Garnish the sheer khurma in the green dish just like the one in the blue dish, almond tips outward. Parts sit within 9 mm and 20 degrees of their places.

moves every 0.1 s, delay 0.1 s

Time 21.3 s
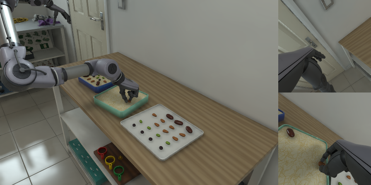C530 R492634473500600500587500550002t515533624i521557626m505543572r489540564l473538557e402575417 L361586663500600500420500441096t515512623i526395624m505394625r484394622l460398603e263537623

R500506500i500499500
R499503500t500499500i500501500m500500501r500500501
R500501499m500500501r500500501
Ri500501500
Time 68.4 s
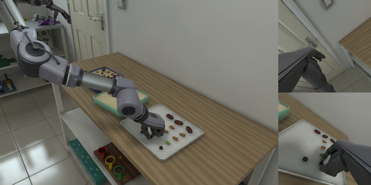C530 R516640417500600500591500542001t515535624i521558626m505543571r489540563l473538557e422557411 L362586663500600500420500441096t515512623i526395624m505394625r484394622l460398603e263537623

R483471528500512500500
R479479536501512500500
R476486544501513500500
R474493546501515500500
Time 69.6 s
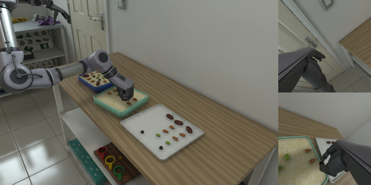C530 R487629469501600500598499482001t515535624i521558626m505543571r489540563l473538557e395581423 L361586663500600500420500441096t515512623i526395624m505394625r484394622l460398603e263537623

R486508524500508500500
R493505510
hold
R501500499
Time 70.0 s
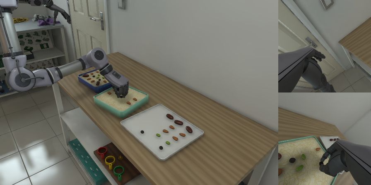C530 R482631477500600500596500473001t515535624i521558626m505543571r489540563l473538557e388590441 L361586663500600500420500441096t515512623i526395624m505394625r484394622l460398603e263537623

hold
R500504500t502503499m500500499
R500510498
R500514499
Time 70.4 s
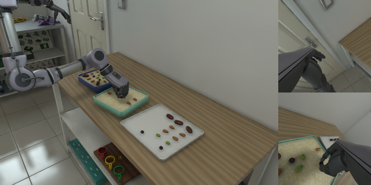C530 R482632477500600500596500473001t515535624i521558626m505543571r489540563l473538557e388591441 L361586663500600500420500441096t515512623i526395624m505394625r484394622l460398603e263537623

R500512499
R500508500t500501500i500499500
R500504500t499500500i500501500
R500502500t500499500
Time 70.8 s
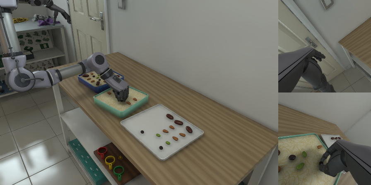C530 R482637476500600500596500473001t516534624i521558626m505543571r489540563l473538557e387591442 L361586663500600500420500441096t515512623i526395624m505394625r484394622l460398603e263537623

Rt500499500i500501500
Rt500499500i500501500
Rt500498500i500502500
Rt500496500i500504500
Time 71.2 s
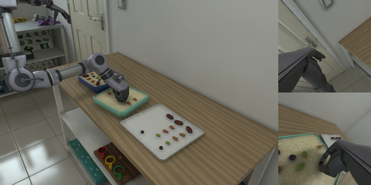C530 R482637477500600500596500473003t515533624i521559626m505543571r489540563l473538557e387591442 L361586663500600500420500441096t515512623i526395624m505394625r484394622l460398603e263537623

hold
hold
hold
hold
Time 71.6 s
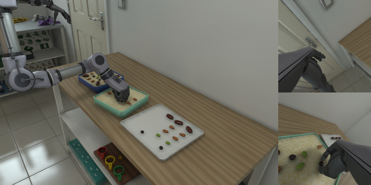C530 R482637476500600500596500473008t515530624i522562626m505543571r489540563l473538557e387591442 L361586663500600500420500441096t515512623i526395624m505394625r484394622l460398603e263537623

hold
R500499500
R500493500
R502485500500499501500t500499500i500502500m500500501r500500501l500500501
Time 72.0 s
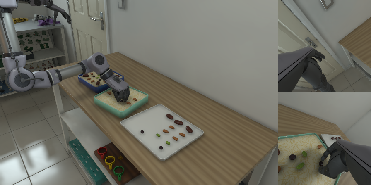C530 R482636476500600500596500473008t515530624i522563626m505543571r489540563l473538557e387591442 L361586663500600500420500441096t515512623i526395624m505394625r484394622l460398603e263537623

R512480501500493500500t500495500i501505500m500500502r500500502
R524479502500487500500t500495500i501506500m500500503r500500502l500499502
R533484502500484500500r500500502
R538489502500484500500
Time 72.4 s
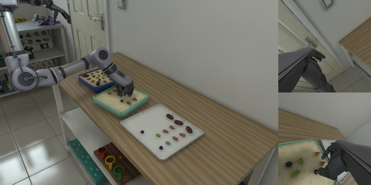C530 R489629477500600500599500485015t515525624i522568626m505543573r489540565l473538558e393589438 L361586663500600500420500441096t515512623i526395624m505394625r484394622l460398603e263537623

R540494502500483500500m500500501l500500501
R541497502500483500500
R540500502500483499500i500499500
R539503502500483499500
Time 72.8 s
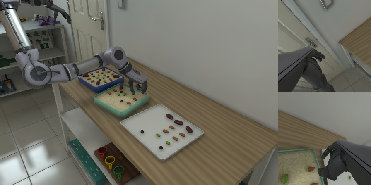C530 R505627478499600500600501509016t515525624i522569626m505543574r489540566l473538560e407584436 L362586663500600500420500441096t515512623i526395624m505394625r484394622l460398603e263537623

R535506502500484500500
R530507502500487500500
R518505502500492499500
hold
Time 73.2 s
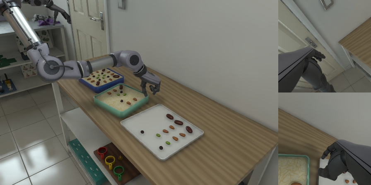C530 R519629478499600500595501530016t515525624i522568626m505543574r489540566l473538560e419580441 L362586663500600500420500441096t515512623i526395624m505394625r484394622l460398603e263537623

hold
hold
B500499500
B500491500
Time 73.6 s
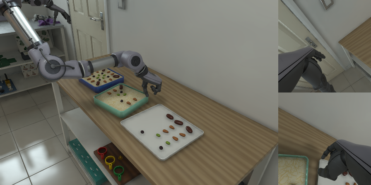C530 R519629479500600500595500531016t515525624i522568626m505543574r489540566l473538560e420580442 L361586663500600500420500441096t515512623i526395624m505394625r484394622l460398603e263537623

B500477499
B500460499
B500448499
B500442499
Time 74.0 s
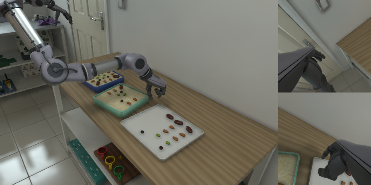C530 R526629470500600500595500531016t515525624i522568626m505543574r489540566l473538560e425580435 L368586654500600500419500441096t515512623i526395624m505394625r484394622l460398603e268537616

B500445499
B500454499
B500466500
R499501501 B500482500
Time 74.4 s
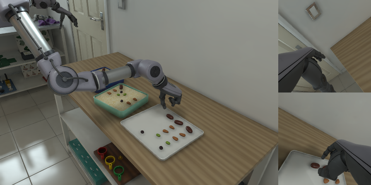C530 R539629451500600500595500530016t515525624i522568626m505543574r489540566l473538560e438580417 L382586636500600500419500441096t515512623i526395624m505394625r484394622l460398603e282537598

hold
hold
hold
hold
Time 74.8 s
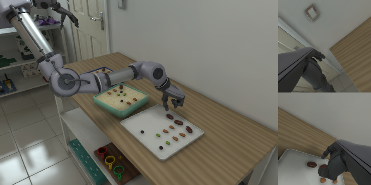C530 R540629449500600500595500530016t515525624i522568626m505543574r489540566l473538560e441580413 L383586635500600500419500441096t515512623i526395624m505394625r484394622l460398603e284537595

hold
hold
R500511508
R501523515500501500500
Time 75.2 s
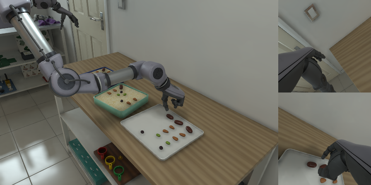C530 R540629449500600500595500530016t515525624i522568626m505543574r489540566l473538560e440580413 L383586634500600500419500441096t515512623i526395624m505394625r484394622l460398603e284537595

R500529514
R500525505
R500521499500500500500
R500516500t500502500i500497500
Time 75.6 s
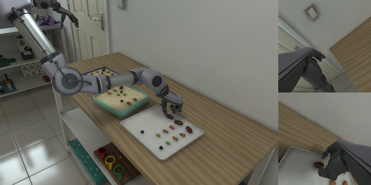C530 R540640453500600500596500529016t515525624i522568626m505543574r489540566l473538560e440583422 L383586634500600500419500441096t515512623i526395624m505394625r484394622l460398603e284537595

R500510500t500505500i500494500
R500505500i500494500
Rt500505500i500494500
Rt500504500i500494500
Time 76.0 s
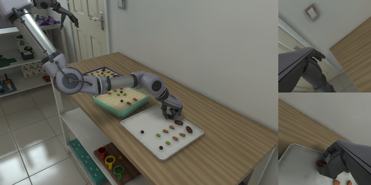C530 R540644454500600500596500530009t515529624i522562626m505543574r489540566l473538560e440583424 L383586634500600500419500441096t515512623i526395624m505394625r484394622l460398603e284537595

Rt500501500i500498499
Rt500504499i499495498m500500498r500500499l500500499
Rm500500497r500500497l500500497
Rt501506499i500494499m500500497
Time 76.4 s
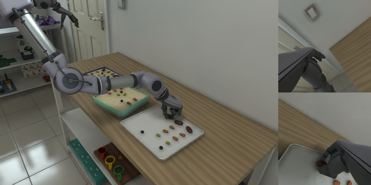C530 R540644454500600500596500530007t515530625i522560626m505543573r489540565l473538559e440583424 L383586634500600500419500441096t515512623i526395624m505394625r484394622l460398603e284537595

Rm500500497r500500497l500500498
Rm500500497r500501498l500501498
R500496499r500501498
R500489499
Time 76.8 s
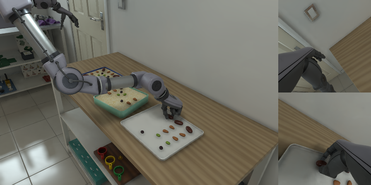C530 R540644454500600500596500530006t515530625i522560626m505543569r489541561l473538556e440583424 L383586634500600500419500441096t515512623i526395624m505394625r484394622l460398603e284537595

R496480501500497500500
R488471506500492500500
R475469510500487500500
R463474514500485500500
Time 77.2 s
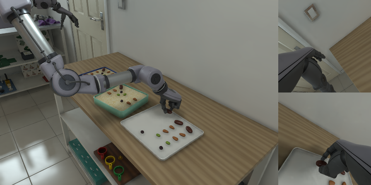C530 R537635455500600500593500536006t515530625i522560626m505543569r488541561l473539555e439583419 L383586634500600500419500441096t515512623i526395624m505394625r484394622l460398603e284537595

R454482517500484501500
R452491519500483501500
R451496520501483501500
R450499520501483501500
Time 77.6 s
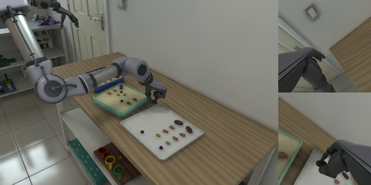C530 R519628462501600499582500557006t515530625i522560626m505543569r488541561l473539555e429584409 L383586634500600500419500441096t515512623i526395624m505394625r484394622l460398603e284537595

R450500520500483501500
R449500520500483501500
R451500519501484501500
R450500520501483501500
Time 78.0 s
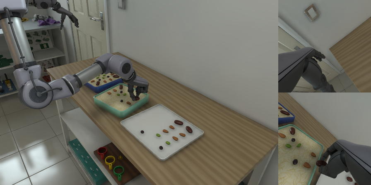C530 R498628470500600499567500575006t515530625i522560626m505543569r488541561l473539555e418587406 L383586634500600500419500441096t515512623i526395624m505394625r484394622l460398603e284537595

R450501520500483500500
R449501521500483500500
R449502520500483501500
R452503519500484501500
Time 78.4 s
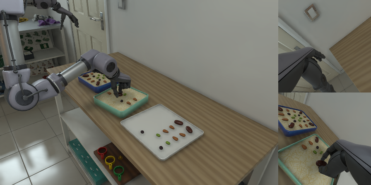C530 R477628479501600500547500588006t515530625i522560626m505543569r488541561l473539555e403591411 L383586634500600500419500441096t515512623i526395624m505394625r484394622l460398603e284537595

R456506517500485501500
R462508515500487501500
R475507510500491501500
R488504505
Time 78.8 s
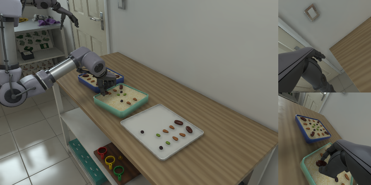C530 R460630485500600500529500596006t515530625i522560626m505543569r488541561l473539555e388593422 L383586634500600500419500441096t515512623i526395624m505394625r484394622l460398603e284537595

hold
hold
hold
R501506501
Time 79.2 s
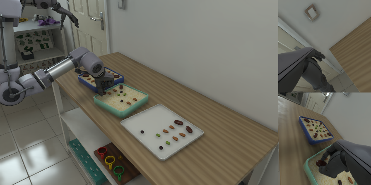C530 R459631486500600500527500596006t515530625i522560626m505543569r488541561l473539555e385593424 L383586634500600500419500441096t515512623i526395624m505394625r484394622l460398603e284537595

R501512502
R500513502
R500510501t501504499i500496499
R500507500t500501500i500499500
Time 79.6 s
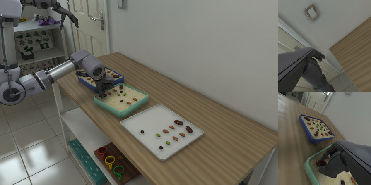C530 R459635487500600500527500596006t515530625i522560626m505543569r488541561l473538555e385593425 L383586634500600500419500441096t515512623i526395624m505394625r484394622l460398603e284537595

Rt500499500i500501500
R500501500
Rt500499500i500501500
Rt500499500
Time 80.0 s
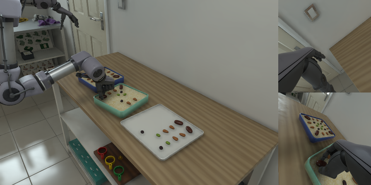C530 R459636487500600500527500596009t515529625i522561626m505543569r488541561l473539555e384593425 L383586634500600500419500441096t515512623i526395624m505394625r484394622l460398603e284537595

Rt500497500i500503500
Rt500496500i500506500m500500502r500500502l500500501
Rt500498499i500504499m500500504r500499503l500499503
Rt500500499m500500504r500499504l500499503
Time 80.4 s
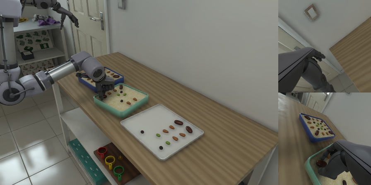C530 R459636487500600500527500596014t515525625i522566626m505543570r489541562l473538556e384593425 L383586634500600500419500441096t515512623i526395624m505394625r484394622l460398603e284537595

Rt500501500m500500503l500499503
Rt500501500r500500502
R500498500l500500501
R500488500
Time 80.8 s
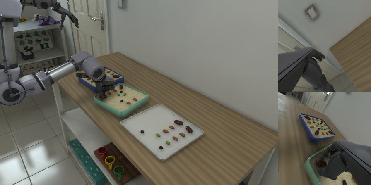C530 R459636487500600500527500596013t515526624i522566625m505543573r489540565l473537559e384593425 L383586634500600500419500441096t515512623i526395624m505394625r484394622l460398603e284537595

R504480498t500498500i500502500m500500501
R518480491501503500500
R535486483500507500500i500502500
R547492477500509500500
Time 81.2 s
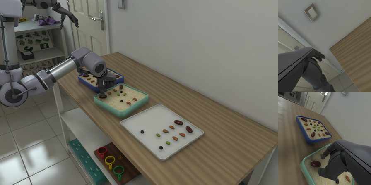C530 R463630484500600500530500595016t515525624i522568625m505543574r489540566l473537560e388593422 L383586635500600500419500441096t515512623i526395624m505394625r484394622l460398603e284537595

R551496476500509500500
R552498475500510500500
R553499475500510500500
R553500474500510499500
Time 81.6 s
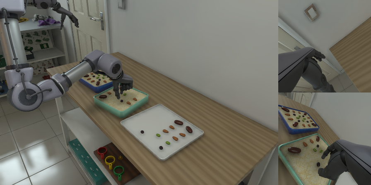C530 R484628474499600500543501590016t515524624i522569625m505543574r489540566l473537560e409588405 L383586634500600500419500441096t515512623i526395624m505394625r484394622l460398603e284537595

R553500474500510499500
R552500475500510499500
R552500475500510499500
R553500474500510499500
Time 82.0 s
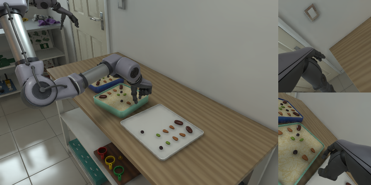C530 R506628463500600500555500584016t515524624i522569625m505543574r489540566l473537560e425580398 L383586634500600500419500441096t515512623i526395624m505394625r484394622l460398603e284537595

R552500475500509500500
R552501475500509500500
R553501475500510499500
R552504475500510499500
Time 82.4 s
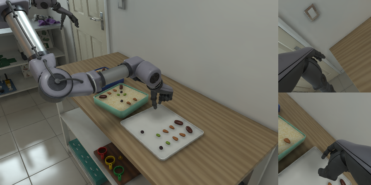C530 R528628452499600501566500575016t515524624i522569625m505543574r489540566l473537560e438575400 L383586634500600500419500441096t515512623i526395624m505394625r484394622l460398603e284537595

R548508477499509499500
R542513481499508499500
R530515486499507499500
R515511493
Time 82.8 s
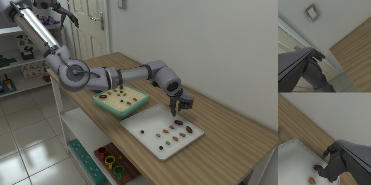C530 R547632443500600501575500566016t515524624i522569625m505543574r489540566l473537560e450572410 L383586634500600500419500441096t515512623i526395624m505394625r484394622l460398603e284537595

R505505498
hold
R499501501500500500500
hold
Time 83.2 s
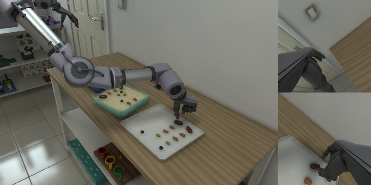C530 R550634442500600500576500565016t515524624i522569625m505543574r489540566l473537560e453571414 L383586634500600500419500441096t515512623i526395624m505394625r484394622l460398603e284537595

R500500500
R500503501
R498515502
R497526503
R497525502
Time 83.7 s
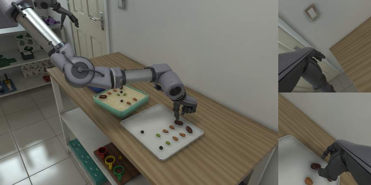C530 R549636442500600500576500565016t515524624i522569625m505543574r489540566l473537560e453571416 L383586634500600500419500441096t515512623i526395624m505394625r484394622l460398603e284537595

R500517501t500502500i500498500
R501508499t500505500i499495500
R500504500t500505500
Rt500505500i499495500
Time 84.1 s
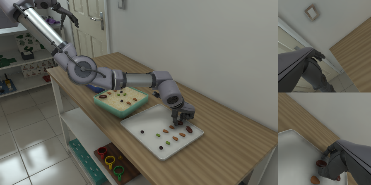C530 R549644443500600500576500565013t515526624i522566626m505543574r489540566l473537560e455572420 L383586634500600500419500441096t515512623i526395624m505394625r484394622l460398603e284537595

Rt500504500i499495500
Rt500504500i499495500
Rt501502499i500498499
Rt501504498i500496498m500500498r500500498l500500498
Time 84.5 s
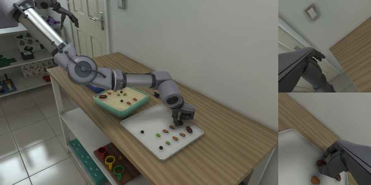C530 R549644443500600500576500565007t515530625i522562626m505543574r489540566l473537560e455572420 L383586634500600500419500441096t515512623i526395624m505394625r484394622l460398603e284537595

Rt501504499m500500497r500500497
R500498500t500505499i499495499m500500497r500500497l500500497
R500492500m500500497r500501498
R499484501500499500500
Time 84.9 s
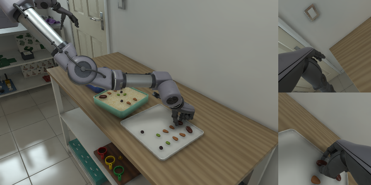C530 R549644443500600500576500565006t515531624i522561625m505543572r489540563l473537557e454572420 L383586634500600500419500441096t515512623i526395624m505394625r484394622l460398603e284537595

R494475507500495500500t501505499m500500498r500501498l500501499
R486469515500491500500
R477471524500489500500
R470478531500488501500
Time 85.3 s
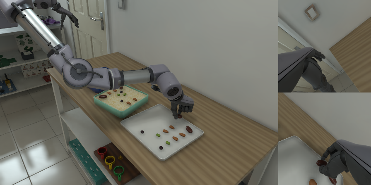C530 R546635446501600500572500569006t514531624i522561626m505543569r488541561l473538556e451572414 L383586634500600500419500441096t515512623i526395624m505394625r484394622l460398603e284537595

R466487536500487501500
R464494539500487501500
R464499539500487500500
R464499539501487500500
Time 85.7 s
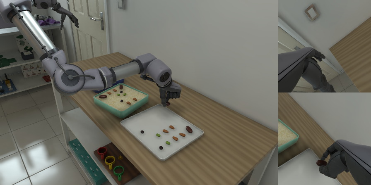C530 R533628460500600499559500581006t514531624i522561626m505543569r488541560l473538555e444577412 L383586634500600500419500441096t515512623i526395624m505394625r484394622l460398603e284537595

R464500539501487501500
R466501538500487501500
R466503538500487501500
R467504536500488501500
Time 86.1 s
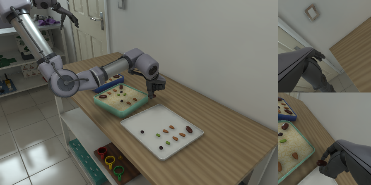C530 R518628476500600500543500590006t514531624i522561626m505543569r488541560l473538555e437583418 L383586634500600500419500441096t515512623i526395624m505394625r484394622l460398603e284537595

R471506531500489500500
R478507524500491500500
R488506513
hold
